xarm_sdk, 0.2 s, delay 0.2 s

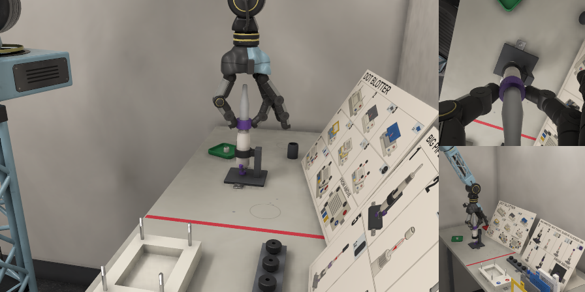R 363 -480 977, 0 0 -100, 59 -81 0, 31, tips 0 -28 175, 30 100 175, 0 26 177, -30 96 176. Base. Camera -500 -879 1250, 83 45 -34, 48 -88 0
arm.set_servo_cartesian([362.6, -480.5, 976.9, -179.9, 0.1, 35.8])
arm.set_gripper_position(174)
arm.move_thumb(0.0, -28.3, 175.2)
arm.move_index(30.3, 99.9, 174.6)
arm.move_middle(0.0, 26.2, 177.3)
arm.move_ring(-30.3, 95.8, 175.6)
base.move(0.0, 0.0, 0.0)

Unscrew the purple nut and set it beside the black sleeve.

arm.set_servo_cartesian([364.4, -480.9, 979.8, -179.8, -0.2, 86.3])
arm.set_gripper_position(90)
arm.move_thumb(0.0, -2.1, 164.8)
arm.move_index(30.3, 100.1, 174.3)
arm.move_middle(0.0, -13.4, 158.6)
arm.move_ring(-30.3, 95.4, 175.8)
